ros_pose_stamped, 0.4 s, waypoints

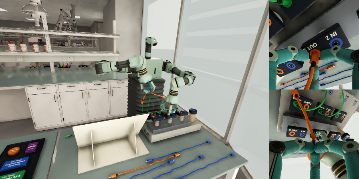R 457 -183 332, 7 41 -91, 16 90 42, 0, tips 0 -8 133, 7 4 133, -5 5 132. L 546 -68 179, 0 -13 -99, 8 99 -13, 23, tips 0 20 133, 16 -9 133, -17 -10 132. Base. Camera 1248 -634 658, -87 36 -33, 37 93 4
right_pose: {position: {x: 0.4574, y: -0.1826, z: 0.3318}, orientation: {x: 0.084, y: 0.973, z: 0.213, w: 0.018}}
right_gripper: {position: 0.0000}
right_thumb: {thumb_x: 0.0000, thumb_y: -0.0081, thumb_z: 0.1330}
right_index: {index_x: 0.0072, index_y: 0.0044, index_z: 0.1330}
right_middle: {middle_x: -0.0051, middle_y: 0.0053, middle_z: 0.1325}
left_pose: {position: {x: 0.5459, y: -0.0680, z: 0.1790}, orientation: {x: 0.042, y: 0.997, z: -0.066, w: 0.001}}
left_gripper: {position: 0.0226}
left_thumb: {thumb_x: 0.0000, thumb_y: 0.0195, thumb_z: 0.1326}
left_index: {index_x: 0.0165, index_y: -0.0094, index_z: 0.1326}
left_middle: {middle_x: -0.0168, middle_y: -0.0098, middle_z: 0.1324}
base: {forward: 0.0000, left: 0.0000, turn_left: 0.000}

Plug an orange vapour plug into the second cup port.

right_gripper: {position: 0.0124}
right_thumb: {thumb_x: 0.0000, thumb_y: 0.0088, thumb_z: 0.1185}
right_index: {index_x: -0.0149, index_y: -0.0087, index_z: 0.1102}
right_middle: {middle_x: 0.0147, middle_y: -0.0081, middle_z: 0.1103}
left_pose: {position: {x: 0.5491, y: -0.0295, z: 0.2466}, orientation: {x: 0.042, y: 0.997, z: -0.068, w: 0.000}}
left_gripper: {position: 0.0229}
left_thumb: {thumb_x: 0.0000, thumb_y: 0.0196, thumb_z: 0.1326}
left_index: {index_x: 0.0162, index_y: -0.0094, index_z: 0.1328}
left_middle: {middle_x: -0.0168, middle_y: -0.0099, middle_z: 0.1323}
